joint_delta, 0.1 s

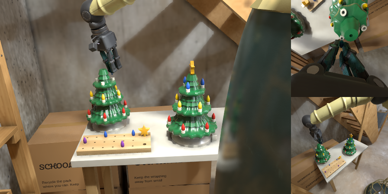R joints 121 -2 35 59 -49 -75 108, 955 -17 257, 11 -29 -95, 94 35 1, 12. Torso joints 619. Base. Camera -21 276 504, 85 -37 -36, -42 -91 -6

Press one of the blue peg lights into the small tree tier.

R499500499501500502501489 B500500500
